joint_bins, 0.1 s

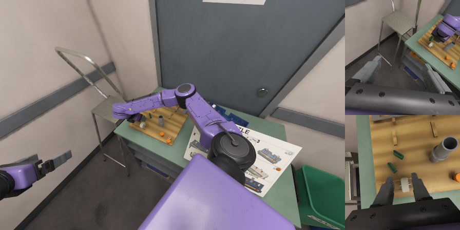R joints 84 37 77 82 25 111 89, 590 -293 105, 14 -51 -85, -97 -26 0, 42. L joints 144 54 44 129 75 36 30, 503 101 327, 57 -48 -67, -65 -76 0, 94. Torso joints 835. Base. Head -49 49. Camera 102 -58 708, 43 -49 -75, -75 -66 0

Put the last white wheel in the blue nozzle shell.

126 127 128 127 128 127 129 114 128 128 128 128 128 128 128 255 128 128 128 128 128 128
